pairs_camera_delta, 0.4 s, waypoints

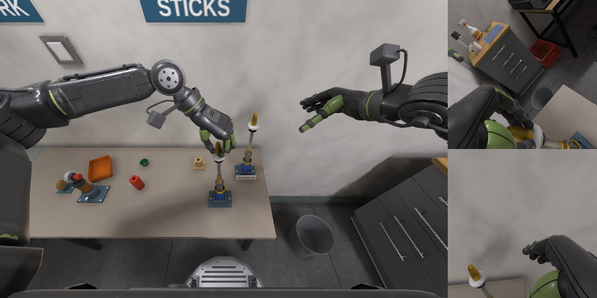R 221 -94 440, -63 31 71, 34 -71 62, 96, tips 15 -12 123, 21 106 124, 4 106 125, -13 107 122, -28 104 102. L -18 5 461, 1 63 78, -97 -20 17, 12, tips 15 -33 124, 24 -58 125, 6 -62 125, -10 -42 57, -22 -41 52. Base. Head 0 49. Camera 674, 0 -66 -75

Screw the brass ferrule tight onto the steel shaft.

R: position x=+1 y=+0 z=+0 rotation rx=+0.0 ry=+0.0 rz=+0.0 | L: position x=+2 y=+2 z=+0 rotation rx=+0.2 ry=+29.7 rz=+36.9 grip=-12 thumb thumb_x=-1 thumb_y=-8 thumb_z=-2 index index_x=-1 index_y=+3 index_z=-1 middle middle_x=+0 middle_y=+4 middle_z=-2 ring ring_x=+0 ring_y=+0 ring_z=+0 little little_x=+1 little_y=+2 little_z=+1 | base forward=+0 left=+0 turn_left=+0.0 | head pan=+0.1 tilt=+0.0
